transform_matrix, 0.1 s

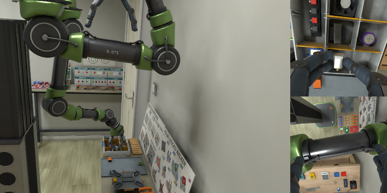R 274 -203 1619, 0 0 -100, 100 0 0, 126, tips 0 -75 146, 12 74 147, -12 74 147. L 359 355 849, 2 0 -100, 100 1 2, 16, tips 0 16 145, 12 -17 147, -12 -17 146. Base. Camera 235 -981 1625, 20 93 -30, 98 -18 8
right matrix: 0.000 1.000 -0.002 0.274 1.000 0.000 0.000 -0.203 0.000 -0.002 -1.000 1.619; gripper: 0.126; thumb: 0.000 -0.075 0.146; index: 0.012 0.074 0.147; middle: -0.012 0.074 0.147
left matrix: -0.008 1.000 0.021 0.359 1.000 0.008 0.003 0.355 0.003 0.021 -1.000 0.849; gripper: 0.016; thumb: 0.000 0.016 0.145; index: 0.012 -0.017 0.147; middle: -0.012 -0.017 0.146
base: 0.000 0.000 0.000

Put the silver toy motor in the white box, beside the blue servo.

right matrix: 0.000 1.000 -0.001 0.274 1.000 0.000 -0.001 -0.202 -0.001 -0.001 -1.000 1.619
left matrix: -0.007 1.000 0.021 0.358 1.000 0.007 0.003 0.355 0.002 0.021 -1.000 0.849; gripper: 0.020; thumb: 0.000 0.019 0.145; index: 0.012 -0.019 0.147; middle: -0.012 -0.020 0.146
